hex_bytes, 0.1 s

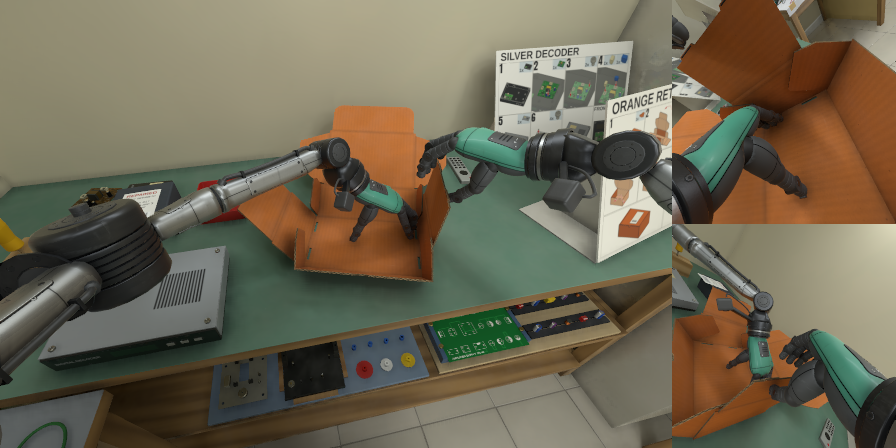R 163 280 394, -36 87 34, -63 -49 60, 44, tips 15 17 125, 21 76 125, 4 76 126, -12 77 121, -28 79 109. L 91 440 433, 3 100 0, -100 3 -7, 96, tips 15 15 122, 21 -107 124, 4 -109 124, -12 -110 120, -28 -107 100. Base. Head 7 34. Camera 454, -1 68 73, 100 2 0

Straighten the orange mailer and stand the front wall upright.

87487E86280C7CE8758CE800800800800800800800800800800800800800800800800800800800800800000800800800800800800800800800800800800800800800800800800800800
